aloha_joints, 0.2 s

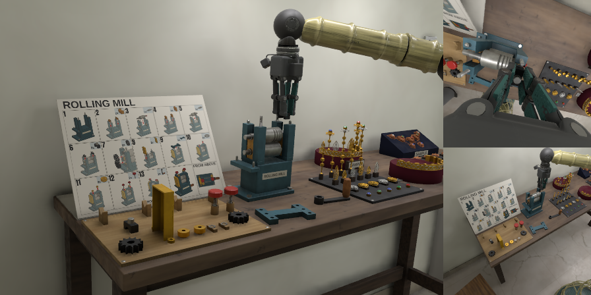R joints 120 69 73 95 101 100 -122, 707 -526 233, 0 0 -100, -55 -84 0, 18. Torso joints 541. Base. Camera 369 740 400, 37 -90 -22, -92 -39 4
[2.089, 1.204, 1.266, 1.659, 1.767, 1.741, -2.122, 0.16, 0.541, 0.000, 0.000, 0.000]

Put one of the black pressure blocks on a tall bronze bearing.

[2.087, 1.213, 1.267, 1.663, 1.771, 1.730, -2.115, 0.00, 0.541, 0.000, 0.000, 0.000]
